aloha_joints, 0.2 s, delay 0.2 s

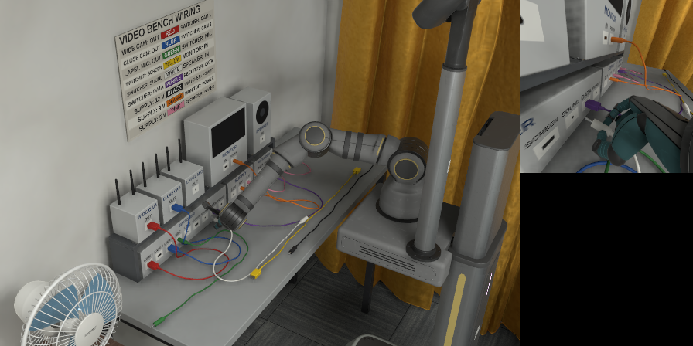R joints -14 78 44 71 79 -86 8, 556 212 31, 61 0 -79, 0 -100 0, 2, tips 16 28 90, 17 47 92, 5 38 53. Torso joints 589. Base. Camera -390 1476 1174, 46 -72 -52, -85 -53 0
[-0.236, 1.360, 0.773, 1.235, 1.383, -1.501, 0.131, 0.02, 0.016, 0.028, 0.090, 0.017, 0.047, 0.092, 0.005, 0.038, 0.053, 0.589, 0.000, 0.000, 0.000]

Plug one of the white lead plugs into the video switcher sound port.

[-0.254, 1.401, 0.759, 1.149, 1.373, -1.475, 0.091, 0.00, 0.016, 0.033, 0.088, 0.017, 0.042, 0.089, 0.005, 0.038, 0.054, 0.589, 0.000, 0.000, 0.000]
